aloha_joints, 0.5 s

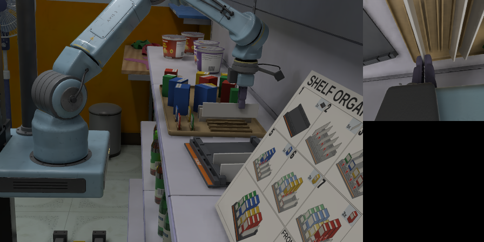R joints -40 42 -68 102 20 79 115, 546 -31 83, 0 0 -100, -2 100 0, 3. Torso joints 541. Base. Camera 251 -1193 413, 11 94 -31, 99 -10 6
[-0.700, 0.728, -1.191, 1.775, 0.347, 1.379, 2.011, 0.04, 0.541, 0.000, 0.000, 0.000]

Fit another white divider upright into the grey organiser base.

[-0.342, 0.718, -1.098, 1.706, 0.305, 1.373, 1.724, 0.00, 0.541, 0.000, 0.000, 0.000]
